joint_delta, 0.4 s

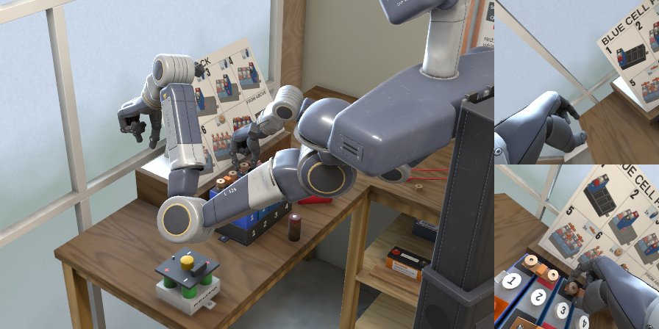R joints -5 42 -36 78 9 -79 25, 569 34 144, 0 0 -100, 96 29 0, 7, tips 1 31 124, 29 62 126, 6 44 74, -10 41 66, -21 40 59. L joints 45 63 -38 96 33 -105 25, 548 332 324, 0 0 -100, -97 -26 0, 14, tips 15 -26 125, 15 -67 125, 6 -44 74, -10 -40 66, -22 -39 59. Torso joints 631. Base. Camera -667 953 1085, 68 -51 -52, -59 -80 1

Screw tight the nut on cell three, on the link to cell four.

R499501499500499499501493t512512499i494486497m500500499r500500499l500500500 L501500501501500500500500t500500500i500500500m500500500r500500500l500500499 B500500501
